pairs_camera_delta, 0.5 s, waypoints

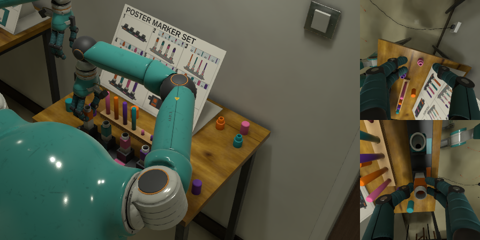R -282 -23 1434, -10 73 67, -60 49 -63, 19, tips 0 -18 145, 12 18 146, -12 18 146. L -377 -235 1548, -7 73 68, 39 -60 69, 51, tips 0 35 145, 12 -33 147, -12 -34 147. Base. Camera 1069, 7 -73 -67

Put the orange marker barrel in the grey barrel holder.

R: position x=-1 y=+10 z=+9 grip=-14 thumb thumb_x=+0 thumb_y=+12 thumb_z=-5 index index_x=+0 index_y=-10 index_z=-4 middle middle_x=+0 middle_y=-10 middle_z=-4 | L: grip=+1 thumb thumb_x=+0 thumb_y=-1 thumb_z=+0 index index_x=+0 index_y=+0 index_z=+0 middle middle_x=+0 middle_y=+0 middle_z=+0 | base forward=+0 left=+0 turn_left=+0.0
